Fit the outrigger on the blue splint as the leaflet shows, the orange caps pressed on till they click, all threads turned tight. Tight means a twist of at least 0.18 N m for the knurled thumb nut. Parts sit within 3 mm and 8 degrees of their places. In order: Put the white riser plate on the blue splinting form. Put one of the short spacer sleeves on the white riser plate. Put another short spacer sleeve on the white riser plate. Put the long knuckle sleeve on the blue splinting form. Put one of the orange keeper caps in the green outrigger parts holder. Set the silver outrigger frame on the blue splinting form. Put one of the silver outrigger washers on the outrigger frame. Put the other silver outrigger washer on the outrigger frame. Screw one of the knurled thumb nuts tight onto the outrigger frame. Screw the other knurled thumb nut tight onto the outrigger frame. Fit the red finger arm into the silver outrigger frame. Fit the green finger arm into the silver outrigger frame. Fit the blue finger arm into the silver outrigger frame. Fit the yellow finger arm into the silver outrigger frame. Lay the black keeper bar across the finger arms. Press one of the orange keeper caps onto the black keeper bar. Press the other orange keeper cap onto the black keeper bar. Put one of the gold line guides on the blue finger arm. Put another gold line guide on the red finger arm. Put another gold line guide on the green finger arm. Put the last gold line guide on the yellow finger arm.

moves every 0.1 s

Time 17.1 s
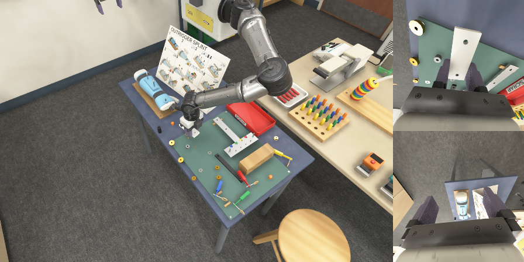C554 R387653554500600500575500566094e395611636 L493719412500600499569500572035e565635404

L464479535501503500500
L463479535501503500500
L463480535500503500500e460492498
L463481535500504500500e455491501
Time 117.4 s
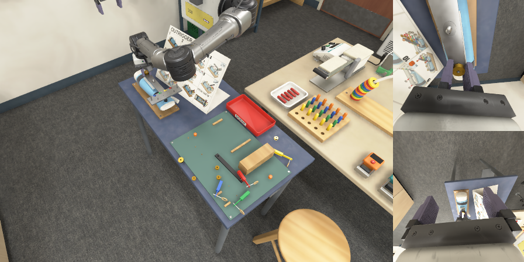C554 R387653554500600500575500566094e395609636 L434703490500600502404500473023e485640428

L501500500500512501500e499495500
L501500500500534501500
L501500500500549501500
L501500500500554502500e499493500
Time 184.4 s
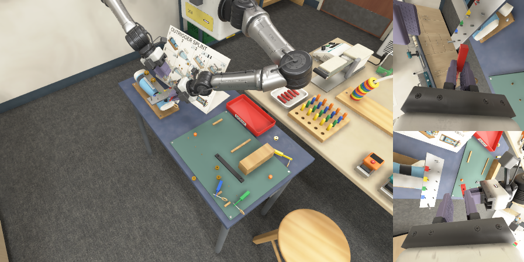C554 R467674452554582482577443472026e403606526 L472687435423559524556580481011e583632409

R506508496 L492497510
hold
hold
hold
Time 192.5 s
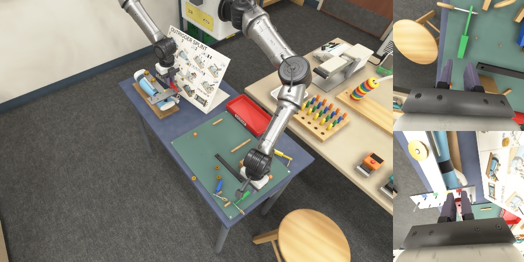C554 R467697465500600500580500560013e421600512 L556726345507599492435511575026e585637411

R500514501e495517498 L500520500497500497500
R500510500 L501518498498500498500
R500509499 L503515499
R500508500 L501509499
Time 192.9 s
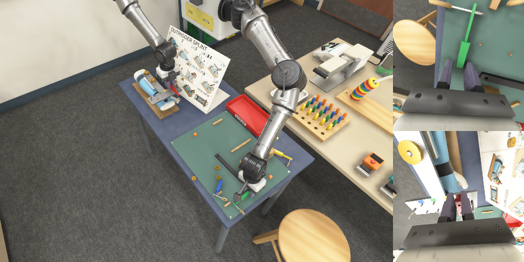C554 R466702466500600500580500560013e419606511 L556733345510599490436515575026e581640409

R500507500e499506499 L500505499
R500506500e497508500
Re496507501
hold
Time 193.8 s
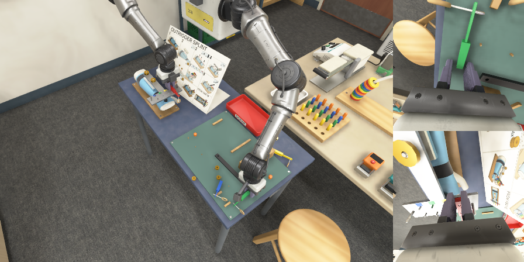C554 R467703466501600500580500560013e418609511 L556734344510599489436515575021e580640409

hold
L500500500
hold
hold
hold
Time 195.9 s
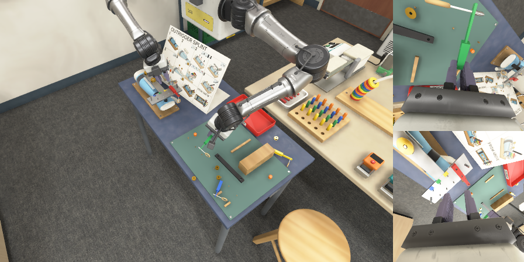C554 R463682454531595504594469512026e410610518 L515706398468592522424461552011e599632418

R497490490500511492500 L468486541507495511500
R497489489500512493500 L468485541507494511500
R497489488500512493500 L468486542507494510500
R497490488499512493500e497504502 L468486541507494511500e492498495
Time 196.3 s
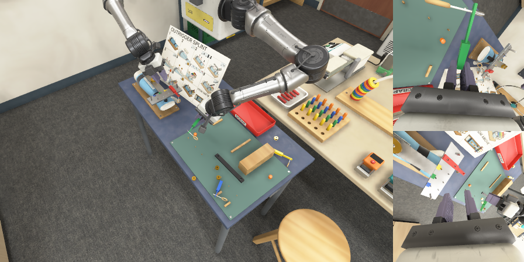C554 R462677449542591498591458495026e407612520 L501699416452583527427445541011e598632417

R498491488499512493500e496502504 L469485540506494511500
R499492489499512493500e496502504 L469484540506494511500
R500495491498511493500e496503503 L469486541506495511500
R500497491498511493500 L469486540505495512500
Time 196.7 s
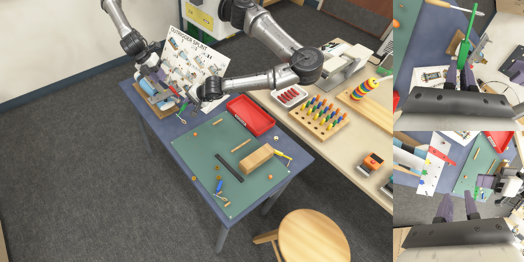C554 R461674444550586488584449480026e406613521 L487693433437572529435430530011e593632414

R501499491498510494500 L470486538505494511500
R503502491498507495500 L473486535505495510500
R506506493 L480489527504496508500
R507508496500501500500 L487493518502497506500
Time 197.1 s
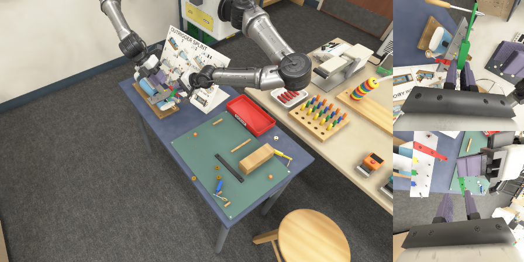C554 R462674441554582481577443473026e405615521 L476688447426560528443420521011e584635410

R505506498 L494497509
L498499502
hold
L500500499
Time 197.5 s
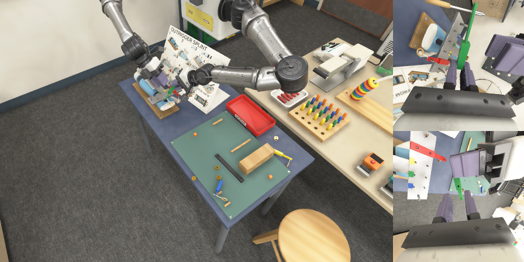C554 R464676440554582481577443473026e406616520 L473686450423557527446418519011e582636409

R501501500
R505508498499500499500
R510515496499500498500
R513519496499499498500
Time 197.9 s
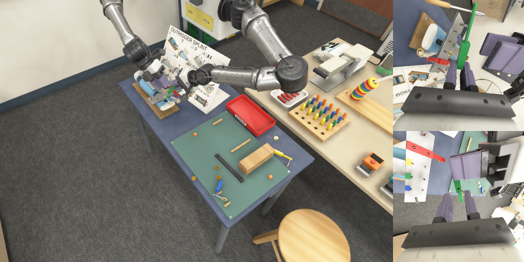C554 R466679439555581480577442473026e407618519 L473686450423557527446418519011e582636409

R513518496
R510514496
R507509497
R503505499
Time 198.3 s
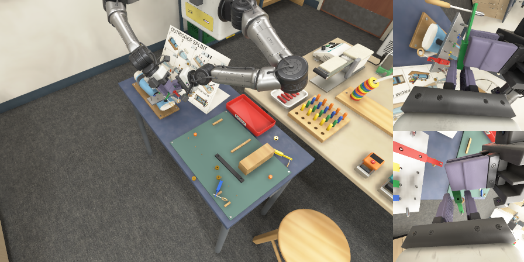C554 R471686438556581480576441474026e409623516 L474686450423557527446418519011e582636409

hold
hold
hold
R500499500500500500474
hold
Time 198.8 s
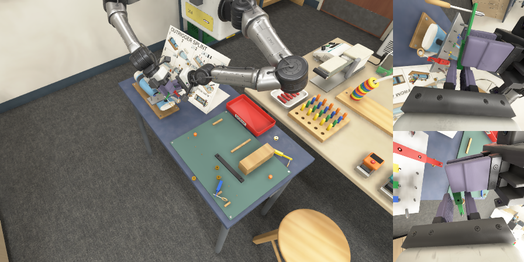C554 R471686438556581480576441474026e409623516 L474686450423557527446418519011e582636409

hold
hold
hold
hold
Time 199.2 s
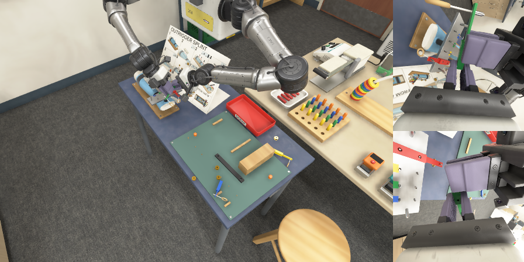C554 R471686438556581480576441474013e409623516 L473686450423557527446418519011e582636409

hold
hold
L500500500500500500515
hold
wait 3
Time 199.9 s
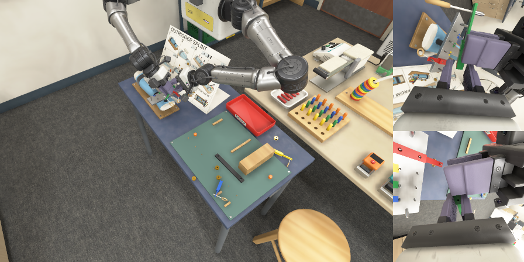C554 R471686438556581480576441474013e409623516 L473686450423557527446418519026e582636409

hold
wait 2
L508494497
L516490492
L524495479498500496500
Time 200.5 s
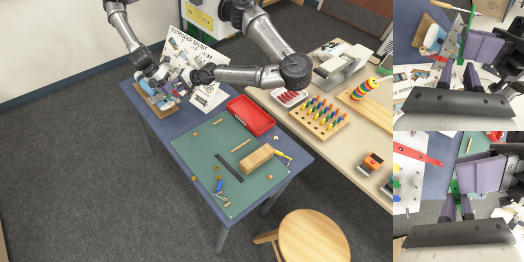C554 R471686438556581480576441474013e409623516 L477684448423557527446418519026e587634411

L527504467497500492500
R499501501500498501500 L526513459496500491500
R497502502501494503500 L524519456495501490500
R496504504502490506500 L523521454494501489500
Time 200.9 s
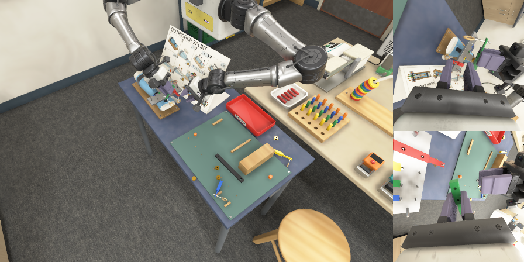C554 R470686438555582483578442477013e410623516 L489689432431569524436427524026e598631417

R496504506502488508500 L523521454494500488500
R496504506502486509500 L524521454494500488500
R495505507502485510500 L523521454494500488500
R495505507501485510500 L523521454494500489500
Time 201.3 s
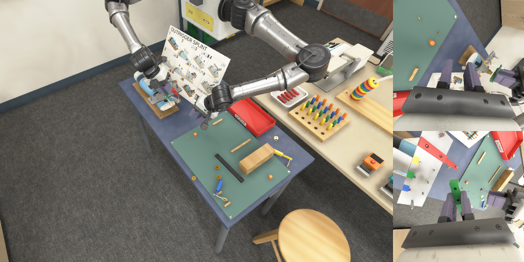C554 R468688441546589496588454493013e413621513 L499698412445581518424442530026e600631418

R495505506501485510500 L523521454493500489500
R495505506500486510500 L523521454493500488500
R495505506499486510500 L523520454494500488500
R494504506499485509500 L523520454494500489500
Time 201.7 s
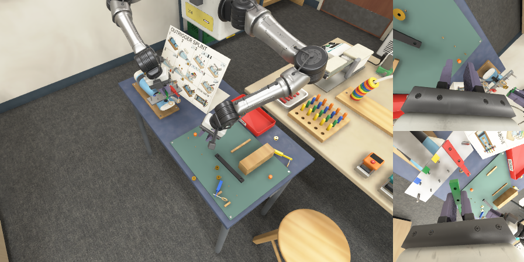C554 R466691444532595504594468513013e417619510 L510707392460591510416459535026e597632416

R494504506499485509500 L524521454493500489500
R495505505498486510500 L523520454493500488500
R495505505497486510500 L523520454494500488500e481502490
R494504505497485509500 L522519455494500489500
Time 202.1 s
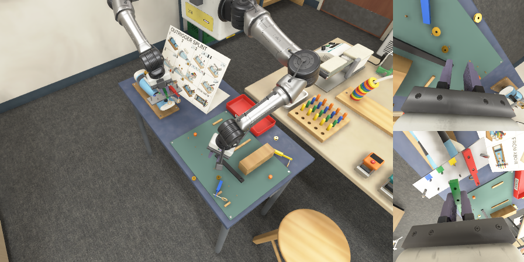C554 R464693446516598506592482535013e419616509 L521716372476597502410477538026e591634413

R494504505497485508500 L520517459493500490500
R495503504496486508500 L516514469495500492500
R496503504496487507500 L511509479497500495500
R497503503497490506500 L505504489498500497500
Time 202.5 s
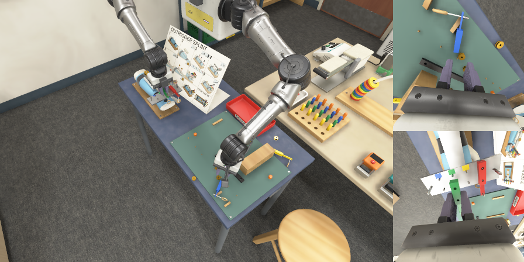C554 R461694448504600503584496555013e420612509 L528722358487599496408490539026e584636410

R498502502498494504500
R499501501498497502500
hold
hold
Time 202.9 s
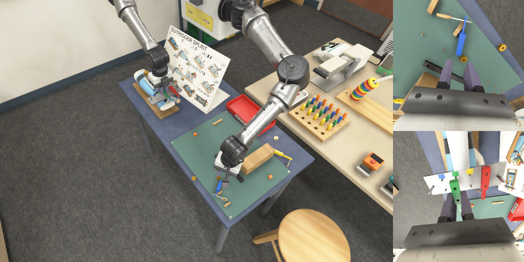C554 R461695448500600500580500560013e421611509 L528722357489599495408491539026e584636410

hold
R500506500e502502498 L499509497500500502500
R500513500e503505497 L498518495500500504500
R500514500 L498520496500500503500
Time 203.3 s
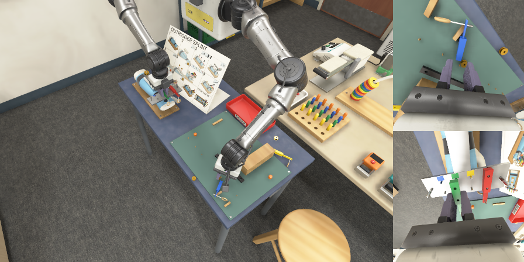C554 R461699448500600500580500560013e421612508 L528727356485599495409488539026e582638409

R500510500 L498518497
R500508500 L497514498500500501500
R500508500 L498509500
R500507500 L500505500
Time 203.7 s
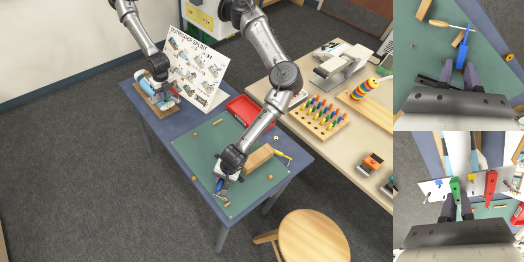C554 R461702448500600500580500560013e422615507 L527733355484599495409487539026e578641408

R500506500e496510501
R500499500e500499500 L499506501
L498503501
hold
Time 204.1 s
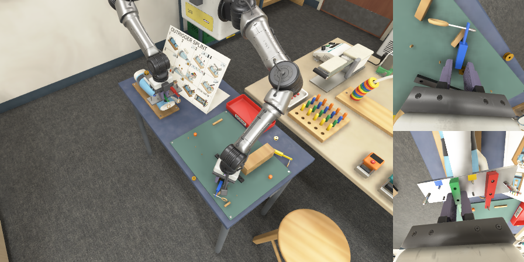C554 R460702448500600500580500560013e422615507 L527733355484599496409487539026e578641408

hold
hold
hold
hold
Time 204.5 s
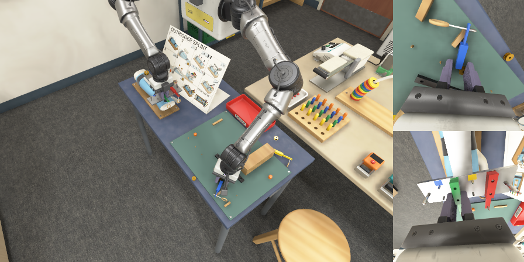C554 R460702448500600500580500560013e422615507 L527733355484599495409487539026e578641408

hold
hold
R500501500 L500498499506501497500
R501503500 L500497499512502494500
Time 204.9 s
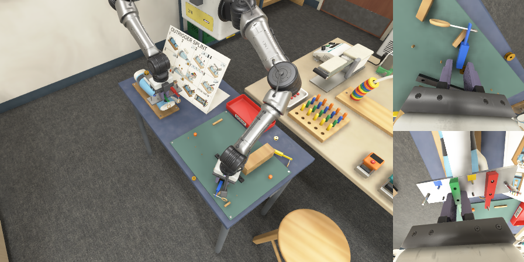C554 R461703449500600500580500560013e422615507 L527732355487599502409488539026e577641408

R500503500 L499498499513502494500
R500502500e497507501 L499500500510501495500
Re497506501 L501501500506500497500
hold
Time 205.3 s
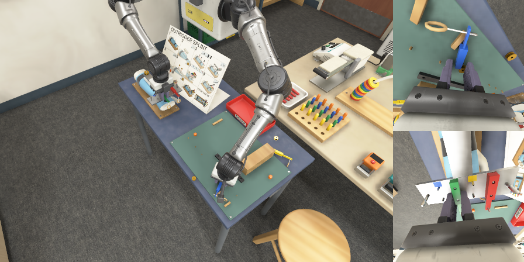C554 R461703449500600500580500560013e421617508 L527732355493599515409488539026e569644406

L501501500
hold
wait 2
R500500500500500500510 L500500500500500500474
R500500500500500500507
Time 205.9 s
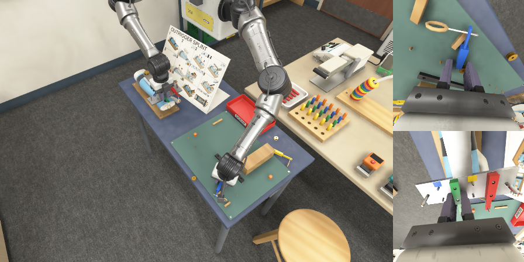C554 R461703449500600500580500560013e421617508 L527732355493599514409488539026e569644406

hold
hold
hold
hold
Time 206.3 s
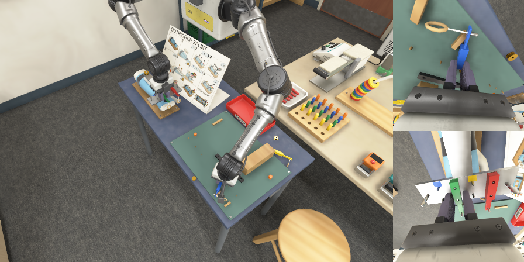C554 R461703449500600500580500560020e421617508 L527732355493599514409488539012e569644406

hold
hold
R500492499500500500506 L500490500
R499485499501501500500 L500479500
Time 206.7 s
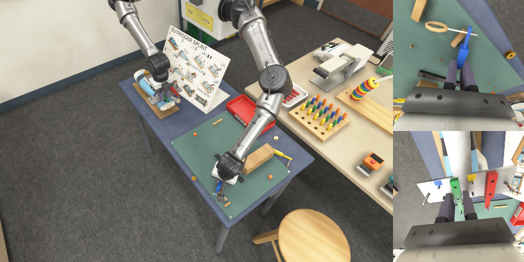C554 R461701448500600500580500560020e421616508 L527729355493599514409488539011e570643406

R499483498502505498500 L498467503501500501500
R499485497503509495500 L493462510502500503500
R498487497504511493500 L485467524503500506500
R498487496504513493500 L478477536505500509500
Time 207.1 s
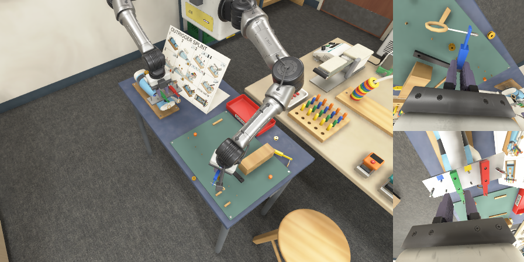C554 R460695447508600505587491548026e419615509 L522715362487598517410481538011e578637408

R497486496503514493500 L474483542505500510500
R497484495503513492500 L473485544506500510500e514493504
R496485494503513492500 L472485544506500511500
R497486493502513492500 L472485544506500511500
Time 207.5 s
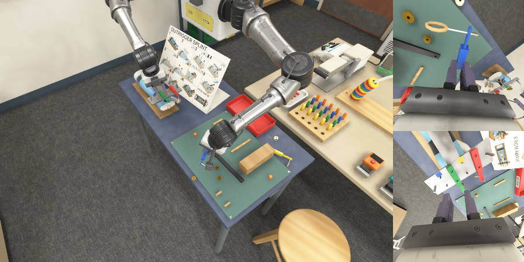C554 R458688445520598506594479528026e416616511 L510708381472593524414464536011e586634410

R497487494502513492500 L473485544506500511500
R497487495502513492500 L472485544506500511500
R497487494501514492500 L472485544506500510500
R497486493500514491500 L473485544506500510500
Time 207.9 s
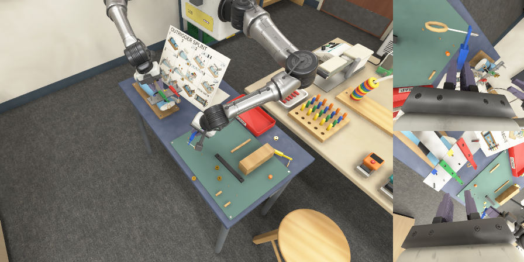C554 R457682442533594503594467508026e413616513 L498701400458585531421449533011e589633412

R496486493500513491500 L473485544507500511500
R497486493500513492500 L473485544507500511500e497497498
R498487492500513492500 L473485543506500510500e493498497
R498489492499513492500 L473484543505500511500
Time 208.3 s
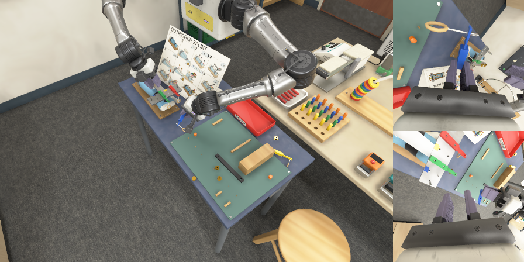C554 R456676438545589495589455490026e410617516 L486694419445574538430434527011e588633411

R499492493498513492500 L474485543506500511500
R500493494498513492500 L474484543506500510500
R501495494498512492500 L474485541506500510500
R502498494498511494500 L476486537505500509500
